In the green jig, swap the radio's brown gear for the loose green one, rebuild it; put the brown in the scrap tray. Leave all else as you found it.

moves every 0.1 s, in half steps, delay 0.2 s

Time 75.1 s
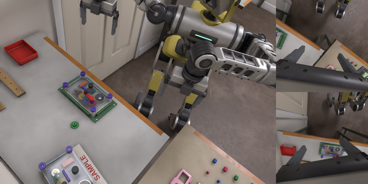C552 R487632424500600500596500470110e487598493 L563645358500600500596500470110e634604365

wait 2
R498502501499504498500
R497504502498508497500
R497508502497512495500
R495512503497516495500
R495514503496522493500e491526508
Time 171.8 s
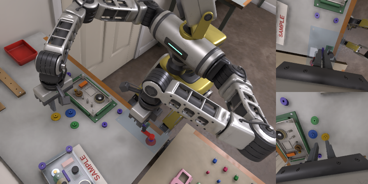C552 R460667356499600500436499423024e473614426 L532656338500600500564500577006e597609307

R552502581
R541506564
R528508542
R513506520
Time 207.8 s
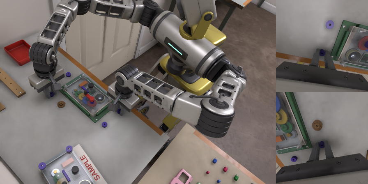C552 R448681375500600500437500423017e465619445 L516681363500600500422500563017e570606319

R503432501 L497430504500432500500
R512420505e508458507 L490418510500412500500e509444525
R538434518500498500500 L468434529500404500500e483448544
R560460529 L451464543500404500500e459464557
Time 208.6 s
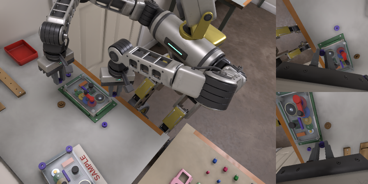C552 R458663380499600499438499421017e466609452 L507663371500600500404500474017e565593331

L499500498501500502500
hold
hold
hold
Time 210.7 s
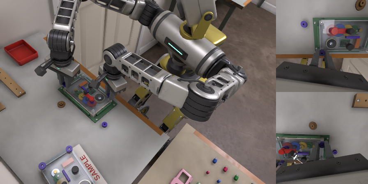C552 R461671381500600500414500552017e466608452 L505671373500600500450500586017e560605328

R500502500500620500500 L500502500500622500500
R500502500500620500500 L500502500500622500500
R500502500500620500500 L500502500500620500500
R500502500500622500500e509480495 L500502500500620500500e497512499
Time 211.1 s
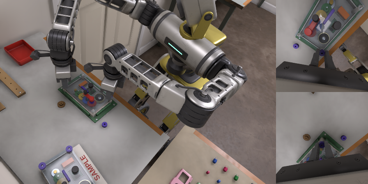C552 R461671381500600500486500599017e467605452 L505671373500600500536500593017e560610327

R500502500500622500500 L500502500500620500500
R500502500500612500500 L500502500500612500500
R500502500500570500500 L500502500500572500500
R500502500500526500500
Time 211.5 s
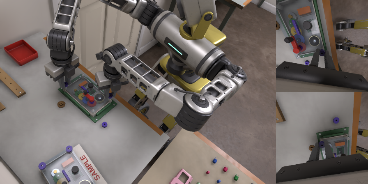C552 R461671381500600500569500572017e468601451 L505671373500600500595500530017e559613326

hold
hold
R500502500500498500510 L500502500500500500510
R500502500500498500508 L500502500500500500508
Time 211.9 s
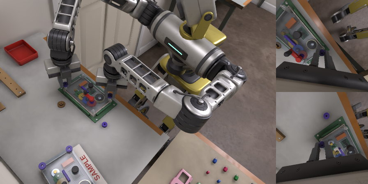C552 R461671381500600500588500547017e469600451 L505671373500600500600500499017e559614326

hold
R500498500500500500500
R500498500500492500500 L500498500500490500500
R500500500500450500500 L500498500500450500500
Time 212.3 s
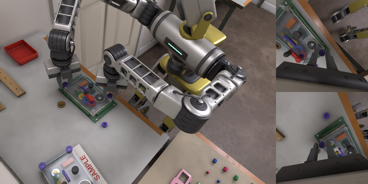C552 R461671381500600500588500547025e469600451 L505671373500600500600500499025e559615326

R498500501500406500500 L500500500500406500500
R500500500500384500500 L498500501500384500500
R500500500500380500500e495512503 L500500500500380500500
R500500500500380500500 L499500498500380500500
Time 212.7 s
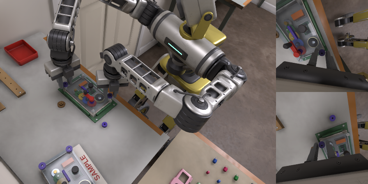C552 R461671381500600500566500575025e468602451 L505671373500600500594500534025e559613326

R500500500500380500500 L500500500500380500500e502476508
R500500500500380500500 L500500500500380500500
R500500500500380500500 L500498500500380500500
R499498498500380500500e497510502 L500500500500380500500
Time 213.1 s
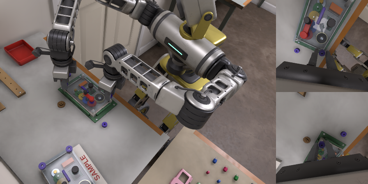C552 R461671381500600500483500599025e467606452 L505671373500600500532500595025e560609327

R500500500500380500500 L500500500500380500500
R500500500500380500500 L500500500500380500500
R500500500500380500500 L500500500500380500500
R498500501500380500500e497508502 L500500500500380500500e503470514
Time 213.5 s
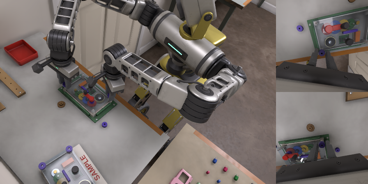C552 R461671381500600501413500548025e466608452 L504671373500600500447500585025e560605328

R500500500499380498500 L500498500500380500500
R500500500500380500500 L500500500500380500500
R500500500500388500475 L500500500500388500475
R502500499500428500500 L500500500500428500500
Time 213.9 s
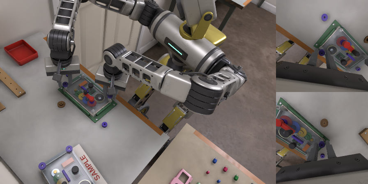C552 R461671381500600500407500462025e465611453 L505670373500600500401500511025e561599331

hold
R500500500500496500500
R500500500500508500500 L499500498500508500500
R500500500500550500500e503490496 L499500498500550500500
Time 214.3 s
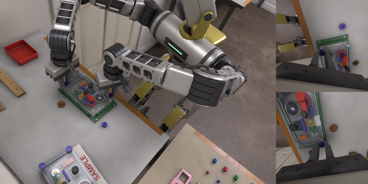C552 R461670381499600500440500420019e465613453 L505671373500600500409500458019e561596333

R502500499500594500500 L500500500500594500500
R500500500500616500500 L500500500500616500500
R500500500500620500500e503488498 L500500500500620500500
R500500500500620500500 L500500500502620499500
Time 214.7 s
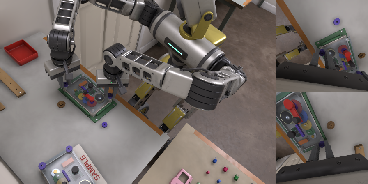C552 R461670381500600500416500446019e465612453 L505671373500600500400500493019e561598332

R500500500500620500500 L500500500500620500500
R500500500500620500500e505484497 L500500500500620500500
R500500500500620500500 L500500500500620500500
R499502498500622500500 L500500500500620500500
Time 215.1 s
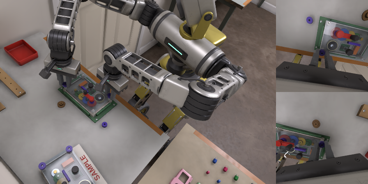C552 R461671381500600500405500531019e465609452 L505671373500600500432500573019e560604329

R499502498500622500500 L500500500500622500500
R500502500500620500500 L499500498500622500500e498512497
R500502500501620502500 L500500500500620500500
R500502500501620502500e509478495 L500500500500620500500
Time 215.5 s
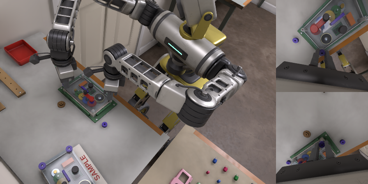C552 R461671381501600500465500594019e467606452 L505671373500600500514500599019e560609327

R500502500500620500500 L500500500500620500500
R498502501500620500500 L500500500500620500500
R498502501500612500510 L500500500500612500510
R500502500500570500507 L500500500500570500507
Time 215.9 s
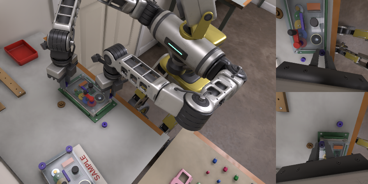C552 R461671381500600500551500586019e468603451 L505671373500600500586500551019e559612326

R502500499500518500500 L500500500500518500500
R500498500500456500500 L500500500500456500500
R500500500500406500500 L500500500500406500500
R500500500500384500500e495512503 L498500501500384500500
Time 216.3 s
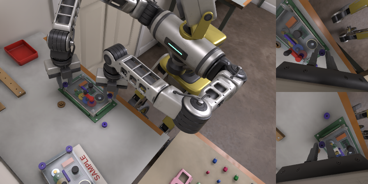C552 R461671381500600500587500549026e469601451 L505671373500600500600500501026e559615325

R500500500500380500500 L498500501500380500500
R500500500500380500500 L500500500500380500500e503476505
R498500501500380500500 L500500500500380500500
R500498500500380500500 L500500500500380500500
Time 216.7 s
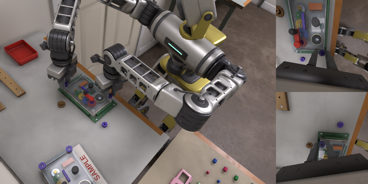C552 R461671381500600500527500596026e468604451 L504671373500600500570500571026e559612326

R500500500500380500500 L500500500500378500500
R500500500500378500500 L500500500500378500500
R500500500500378500500e498508501 L500500500500380500500
R500500500500380500500 L500500500500380500500e504472511
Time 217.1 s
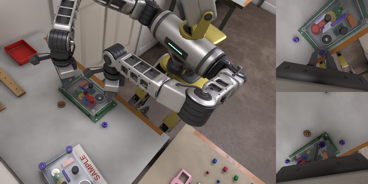C552 R461671381500600500442500582026e466607452 L504671373500600500488500599026e560608327

R500500500500380500500 L502498499500380500500
R500500500500380500500 L500498500500380500500
R500500500500380500500 L500500500500380500500
R500500500500380500500 L500500500500380500500
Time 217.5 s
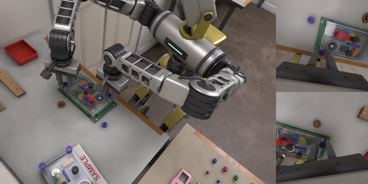C552 R461671381500600500400500505026e465610452 L505671373500600500415500553026e561602329

R500500500500388500474e498506501 L500500500500388500474
R500500500500430500500 L500500500500430500500
R500500500500474500500 L500500500500474500500
hold
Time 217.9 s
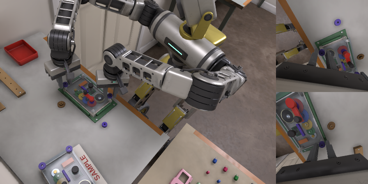C552 R461671381499600500431500427019e465612453 L504671373500600500405500469026e561597332

hold
hold
R500500500500508500500 L500500500500508500500
R500502500500550500500 L500500500500550500500
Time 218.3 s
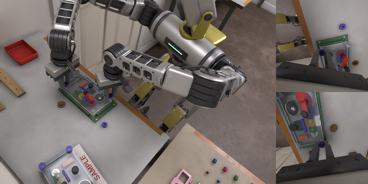C552 R461671381499600500440499420019e465612453 L505671373500600500409500458018e561596333

R500502500500594500500 L500500500500596500500
R500502500500616500500e503488498 L500500500500616500500
R500502500500620500500 L500500500500620500500
R500502500500620500500 L500500500500620500500
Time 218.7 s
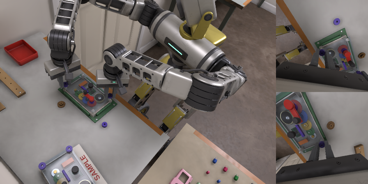C552 R461671381499600500416500446019e465612453 L505671373500600500400500493018e561599331

R500502500500620500500 L500500500500620500500
R500502500500620500500e505484497 L500500500500620500500
R500502500500620500500 L500500500500620500500
R500502500500622500500 L500500500500620500500
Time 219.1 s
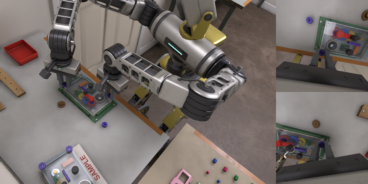C552 R461671381500600500405500531019e465610452 L505671373500600500432500573018e560605328

R500502500500622500500 L500500500500620500500e498512497
R500502500500620500500 L500500500500620500500
R500502500500620500500e506482499 L500500500500620500500
R500502500500620500500 L500500500500620500500
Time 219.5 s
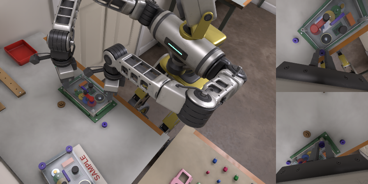C552 R461671381500600500465500594019e466607452 L505671373500600500514500599018e560609327

R500502500500620500500 L500500500500622500500
R500502500500620500500 L498500501500620500500
R500502500500612500500 L498500501500612500500
R500502500500570500500e507484496 L498500501500572500500
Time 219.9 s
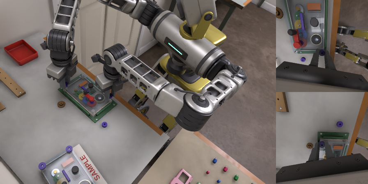C552 R461671381500600500551500586019e468603451 L505671373500600500586500551018e559613326

R500502500500526500500
hold
hold
R500502500500500500510 L500500500500500500510
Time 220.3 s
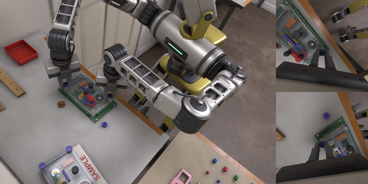C552 R461671381501600500588500547019e469600451 L505671373500600500600500499018e559615326

R500502500500500500507 L500500500500500500507
hold
hold
R500498500500490500500 L500500500500492500500
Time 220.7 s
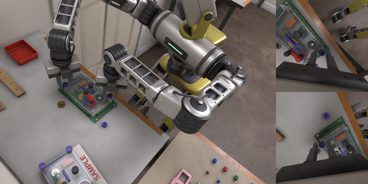C552 R461671381501600500588499547026e469600451 L505671373500600500600500499028e559615325

R500498500500450500500 L500500500500450500500
R499500498500406500500 L500500500500406500500
R500500500500384500500 L500500500500384500500
R500500500500380500500 L500500500500380500500e503478505
